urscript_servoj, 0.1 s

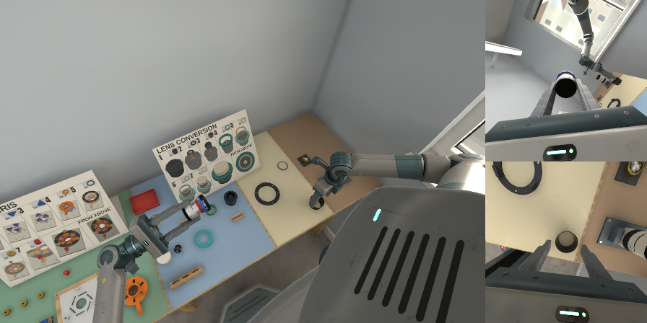R joints 12 71 -45 125 -125 76 43, 359 -413 68, 0 0 -100, 10 -99 0, 77. L joints 5 32 -17 106 -46 65 43, 453 93 309, 0 -97 25, -63 -20 -75, 50. Torso joints 923. Base. Camera 123 120 1004, 49 -30 -82, -49 -87 3
servoj([0.2022, 1.2424, -0.7873, 2.1855, -2.1817, 1.3298, 0.7519]) # right
rq_move(101) # right
servoj([0.0865, 0.5574, -0.2911, 1.8568, -0.7976, 1.1421, 0.7542]) # left
rq_move(155) # left
set_torso([0.923])
set_base([0.000, 0.000, 0.0000])

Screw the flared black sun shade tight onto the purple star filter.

servoj([0.1945, 1.2277, -0.7947, 2.1614, -2.1980, 1.3160, 0.7421]) # right
servoj([0.0863, 0.5560, -0.2907, 1.8567, -0.7961, 1.1423, 0.7534]) # left
rq_move(176) # left
set_base([0.000, 0.000, -0.0002])
